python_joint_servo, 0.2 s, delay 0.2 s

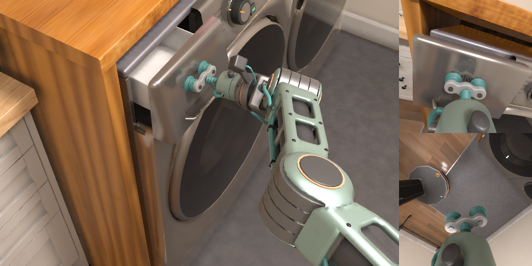R joints 142 -11 46 76 43 -61 83, 531 42 1109, 2 2 -100, 98 20 2, 40. L joints 88 27 67 54 36 60 147, 805 429 931, 70 68 -22, 70 -71 2, 0. Torso joints 632. Camera 85 590 1687, 60 -14 -78, -23 -97 0
right.servo_j([2.478, -0.200, 0.802, 1.323, 0.743, -1.067, 1.447])
right.gripper.move(0.040)
left.servo_j([1.544, 0.480, 1.174, 0.950, 0.636, 1.047, 2.574])
left.gripper.move(0.000)
torso.move(0.632)

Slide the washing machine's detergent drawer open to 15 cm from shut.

right.servo_j([2.475, -0.205, 0.799, 1.316, 0.742, -1.071, 1.446])
left.servo_j([1.540, 0.471, 1.167, 0.919, 0.618, 1.022, 2.561])
